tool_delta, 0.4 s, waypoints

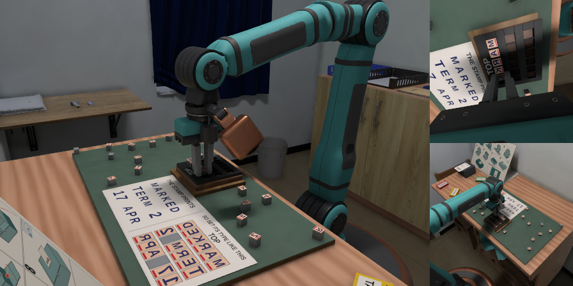R -28 351 750, 0 100 0, 89 0 46, 15. Camera 404, 0 36 93, 100 0 0

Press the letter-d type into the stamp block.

R505500486501501501515
